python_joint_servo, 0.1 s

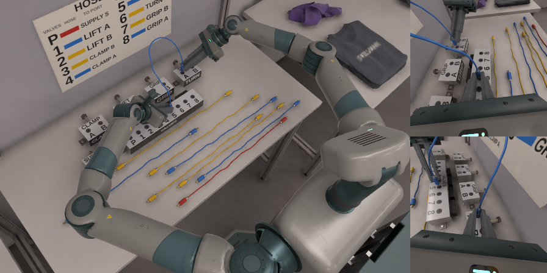R joints 75 38 -80 61 -60 55 -60, 814 -206 923, 28 69 -67, 93 -38 0, 13. L joints 76 30 -86 87 -78 43 -36, 696 -23 920, 13 -73 -67, -99 -17 -1, 13. Torso joints 704. Base. Camera 91 460 2038, 33 -39 -86, -66 -74 9
right.servo_j([1.311, 0.670, -1.390, 1.070, -1.053, 0.961, -1.053])
right.gripper.move(0.013)
left.servo_j([1.321, 0.531, -1.499, 1.520, -1.353, 0.755, -0.620])
left.gripper.move(0.013)
torso.move(0.704)
base.move(0.000, 0.000, 0.000)

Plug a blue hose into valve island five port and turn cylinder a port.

right.servo_j([1.294, 0.667, -1.386, 1.061, -1.052, 0.950, -1.068])
right.gripper.move(0.000)
left.servo_j([1.305, 0.527, -1.501, 1.511, -1.358, 0.746, -0.632])
left.gripper.move(0.000)
